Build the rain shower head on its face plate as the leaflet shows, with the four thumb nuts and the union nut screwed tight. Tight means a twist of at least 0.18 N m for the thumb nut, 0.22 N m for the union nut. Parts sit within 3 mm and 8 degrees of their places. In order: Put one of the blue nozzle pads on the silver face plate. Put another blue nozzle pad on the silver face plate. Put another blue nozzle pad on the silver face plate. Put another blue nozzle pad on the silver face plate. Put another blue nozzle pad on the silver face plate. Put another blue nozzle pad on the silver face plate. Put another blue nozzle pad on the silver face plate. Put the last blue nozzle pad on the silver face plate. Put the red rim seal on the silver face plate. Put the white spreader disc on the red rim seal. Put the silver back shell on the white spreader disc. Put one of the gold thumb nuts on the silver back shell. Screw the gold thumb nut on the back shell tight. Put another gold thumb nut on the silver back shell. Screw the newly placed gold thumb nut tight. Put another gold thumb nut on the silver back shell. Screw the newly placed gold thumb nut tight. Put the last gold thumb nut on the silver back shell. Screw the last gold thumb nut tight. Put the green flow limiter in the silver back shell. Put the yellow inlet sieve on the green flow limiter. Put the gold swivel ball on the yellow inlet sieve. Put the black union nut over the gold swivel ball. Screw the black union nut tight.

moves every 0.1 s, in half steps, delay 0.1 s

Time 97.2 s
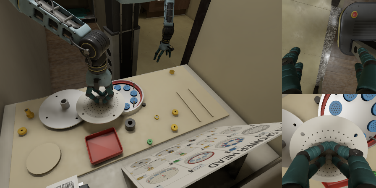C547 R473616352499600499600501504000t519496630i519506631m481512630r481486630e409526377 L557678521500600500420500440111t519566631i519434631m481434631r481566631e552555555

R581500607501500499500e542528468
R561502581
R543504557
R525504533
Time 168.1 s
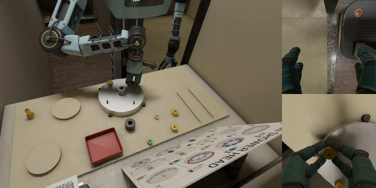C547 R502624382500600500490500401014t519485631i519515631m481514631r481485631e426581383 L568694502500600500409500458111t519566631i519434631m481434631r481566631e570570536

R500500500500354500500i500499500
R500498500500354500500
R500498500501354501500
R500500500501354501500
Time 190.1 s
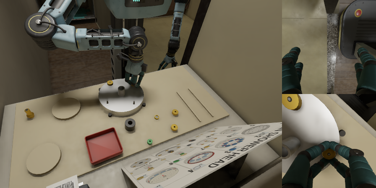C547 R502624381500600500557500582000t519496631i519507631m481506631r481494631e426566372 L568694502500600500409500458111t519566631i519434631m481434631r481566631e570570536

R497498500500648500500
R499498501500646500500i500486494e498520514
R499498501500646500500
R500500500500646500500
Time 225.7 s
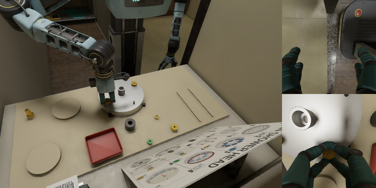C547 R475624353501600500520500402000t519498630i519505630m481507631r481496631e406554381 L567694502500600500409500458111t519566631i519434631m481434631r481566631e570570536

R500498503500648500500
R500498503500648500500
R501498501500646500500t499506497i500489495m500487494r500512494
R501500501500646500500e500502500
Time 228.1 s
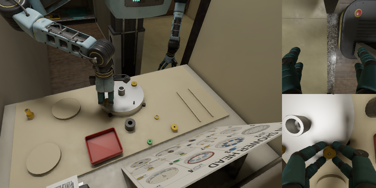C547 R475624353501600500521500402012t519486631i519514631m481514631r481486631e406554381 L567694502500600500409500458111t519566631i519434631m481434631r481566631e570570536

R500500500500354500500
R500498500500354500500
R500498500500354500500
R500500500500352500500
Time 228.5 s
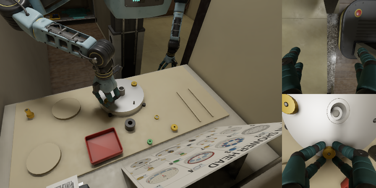C547 R475624353501600500589500454012t519486631i519514631m481514631r481486631e406553380 L567694502500600500409500458111t519566631i519434631m481434631r481566631e570570536

R500500503500352500500
R500500503500354500500e502490494
R501498501500354500500
R500498500500354500500
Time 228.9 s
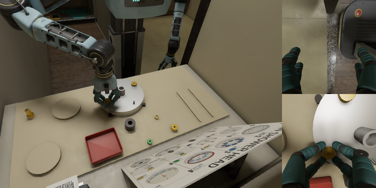C547 R475624353500600501592499539012t519486631i519514631m481514631r481486631e406553380 L567694502500600500409500458111t519566631i519434631m481434631r481566631e570570536

R500500500500354500500
R500500500499354499500
R500500500499354499500
R499498501497352500500
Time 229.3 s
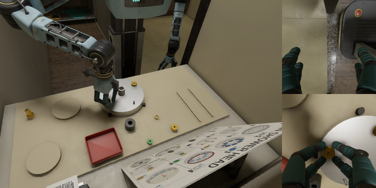C547 R475624353500600501528499596012t519486631i519514631m481514631r481486631e406552379 L568694502500600500409500458111t519566631i519434631m481434631r481566631e570571537

R499498501499352501500
R500500503499354501500t500505500i500495500m500495500r500504500
R501500501500354500500e501490496
R500500500500380500500t500505500i500495500m500495500r500505500
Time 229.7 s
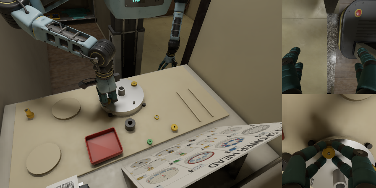C547 R475624353499600500444499583007t519489631i519512631m481512631r481488631e406551379 L568694502500600500409500458111t519566631i519434631m481434631r481566631e570571537

R500500500500426500500t500501500i500495500m500495500r500505500
R500500500499496499500t500499500i500494500m500495500r500505500
R500502503500566500500t500501500i500498500m500499500r500501500
R500500500500616500500t500505498i500494497m500494497r500505497
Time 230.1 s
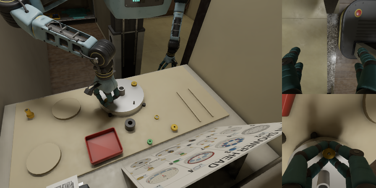C547 R475624353500600500419500558001t519490631i519508632m481507632r481492631e406550379 L567694502500600500409500458111t519566631i519434631m481434631r481566631e570571537

R500500500500638500500t500509497i500490495m500489495r500510495
R500500500500644500500t500510496i500488493m500487493r500512494
R501498501500646500500m500488494
R501498501500648500500m500488494
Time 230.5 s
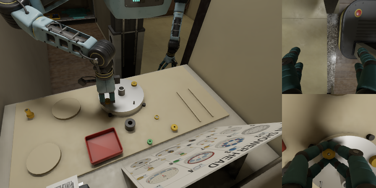C547 R475624353500600500485500599000t519494630i519505630m481506631r481494630e406551379 L568694502500600500409500458111t519566631i519434631m481434631r481566631e570571537

R500498500500648500500e500500500
R500498500500646500500
R499498501500646500500
R500498503500646500500
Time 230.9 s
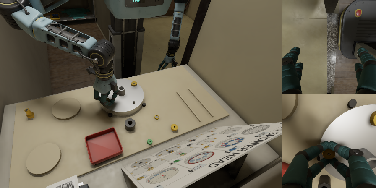C547 R475624353500600500567500574000t519494630i519506630m481506631r481494630e406552379 L567694502500600500409500458111t519566631i519434631m481434631r481566631e570570537

R500498503501648499500
R501498501501648499500
R499498501501648499500i500489495
R499498501500646500500
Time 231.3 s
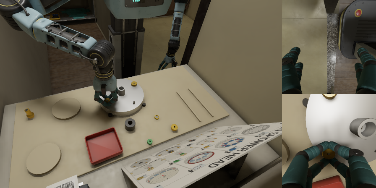C547 R475624353500600501600500495000t519494630i519505630m481506631r481494630e406553380 L567694502500600500409500458111t519566631i519434631m481434631r481566631e570571537

R500498503500646500500e499500501
R500498503500646500500
R500498503500646500500
R500498503500646500500
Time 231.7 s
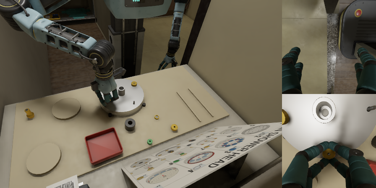C547 R475624353500600500559500420000t519494630i519506630m481506631r481494630e406554380 L568694502500600500409500458111t519566631i519434631m481434631r481566631e570570536

R500498503500646500500
R501498501500648500500
R501498501500648500500
R501498501500648500500e499502501
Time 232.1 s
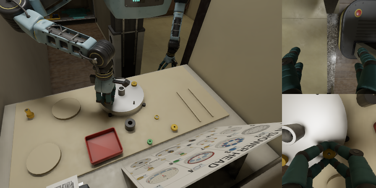C547 R475624353500600500475500403000t519496629i519504630m481504630r481497629e406555381 L567694502500600500409500458111t519566631i519434631m481434631r481566631e570570536

R500498503500646500500i500490495
R501498501500646500500
R501498501500646500500
R501498501500620500500
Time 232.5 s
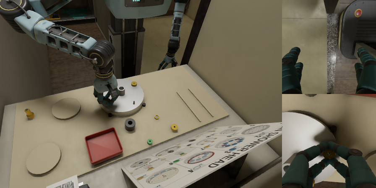C547 R475624353500600500410500457000t519495630i519503630m481506630r481497629e406556381 L567694502500600500409500458111t519566631i519434631m481434631r481566631e570570536

R499498501499574501500
Rm500487494
hold
R501498501500502500500
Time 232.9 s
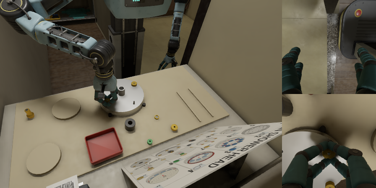C547 R475624353500600500400500499000t519493631i519504630m481508631r481497629e406557382 L567694502500600500409500458111t519566631i519434631m481434631r481566631e570570536

hold
Rt499506497i500492496m500489495r500506497
Rt499496499i500504499m500501498r500494500
R500498503500476500500t499485500i500517501m500514500r500482502
R498498506500430500500t500482501i500521501m500518500r500479502
R494500510500390500500t500486501i500520501m500516501r500482502
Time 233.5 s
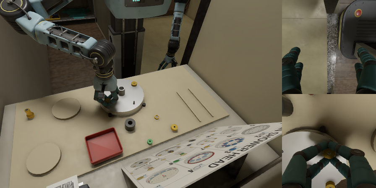C547 R475624353500600500400500496005t518488630i519509630m481511630r481490629e406557382 L567694502500600500409500458111t519566631i519434631m481434631r481566631e570570536

R485500514500370500500i500510500r500491500e485478505
R481500510500364500500i500503500m500503500
R479500503500362500500r500499500
R482500500500386500500
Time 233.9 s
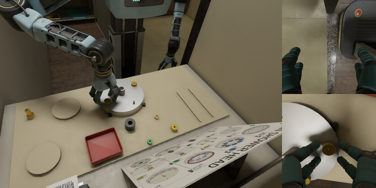C547 R473624355500600500427500432036t518474631i519527631m481526631r481474631e404554382 L568694502500600500409500458111t519566631i519434631m481434631r481566631e570570536

R489498498500430500500
hold
hold
R500500500
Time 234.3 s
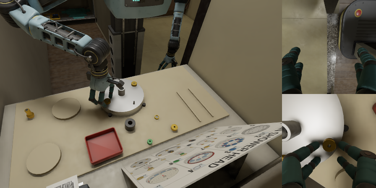C547 R471624354500600500469500405036t518474631i519526631m481526631r481474631e402552383 L567694502500600500409500458111t519566631i519434631m481434631r481566631e570570536

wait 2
R499502501
Rt500512500i500488500m500488500r500512500
hold
Rt500508500i500492500m500492500r500509500
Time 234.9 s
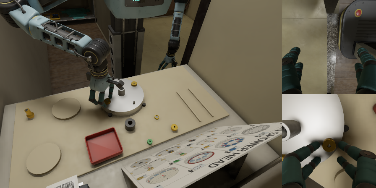C547 R471624354500600500469500405031t518477631i519524631m481523631r481476631e402552383 L567694502500600500409500458111t519566631i519434631m481434631r481566631e570570536

Rt500508496i500487495m500488495r500512495
Rt500519490i500470484m500474485r500525486
Rt500526485i500461475m500467477r500532478
R499498501500506500500t500527486i500461475m500475482
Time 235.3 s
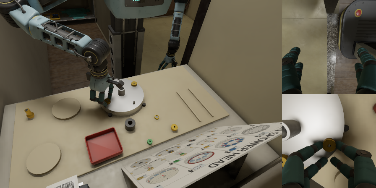C547 R471625354500600500469500405020t518482631i519519631m481506627r481493627e402552383 L568694502500600500409500458111t519566631i519434631m481434631r481566631e570570536

R500498503500520500500t500528485i500460473m500475481r500526482
R500498506500532500500i500459472m500474481r500526481
R502498507500540500500
R502498507501542499500
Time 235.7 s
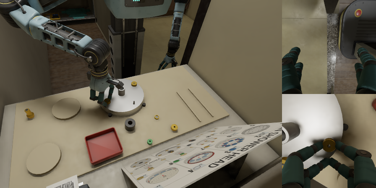C547 R471625355500600500461500408019t518483630i519518631m481505626r481495626e402553384 L568694502500600500409500458111t519566631i519434631m481434631r481566631e570570536

R503498505501544499500
R503498505500544500500
R503498505500544500500
R503498505500536500500
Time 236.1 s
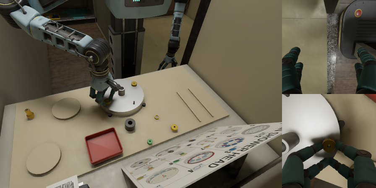C547 R472625356500600500439500421019t518483630i519518631m481505626r481495626e402553384 L568694502500600500409500458111t519566631i519434631m481434631r481566631e570570536

hold
hold
hold
hold
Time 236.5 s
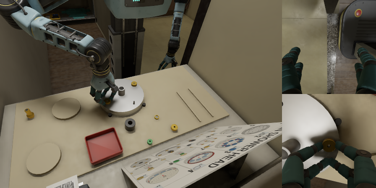C547 R472625356500600500428500431019t517483630i519518631m481504626r481495626e403554384 L568694502500600500409500458111t519566631i519434631m481434631r481566631e570570536

hold
hold
R499496501
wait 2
R499496501t501515494i499476489m500486492r500514492
R499492501t500501500i500501500m500501500r500499500
R499482501t500498500i500502500m500502500r500498500
R499472501t500500499i500501500m500501500r500499500
R499466501t500499500i500501500m500501500r500499500
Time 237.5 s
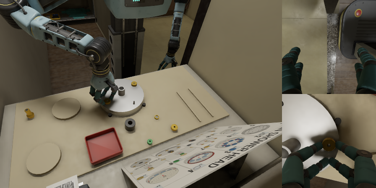C547 R472624356500600500428500431024t517480631i519520631m481507626r481493626e402553384 L568694502500600500409500458111t519566631i519434631m481434631r481566631e570570536

R503464500500498500500t501499501i500499500m500511505r500490505
R519460493500480500500t501503500i500492498m500504503r500497503
R540458485500456500500t501502501i500498500m500509504r500492504
R568468475500428500500t501504499i500494498m500498500r500502500e554520457
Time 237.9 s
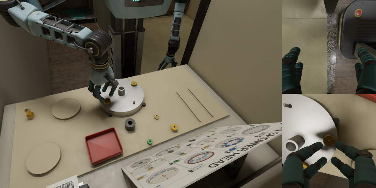C547 R473617356500600500430500429022t518481631i519519631m481513629r481487629e402552383 L567694502500600500409500458111t519566631i519434631m481434631r481566631e570570536

R586484467500406500500t501500500i500502501m500505501r500495501e576528447
R601494461500390500500t500499500e593530444
R609498458499382499500m500504501e602526446
R612502458499378499500
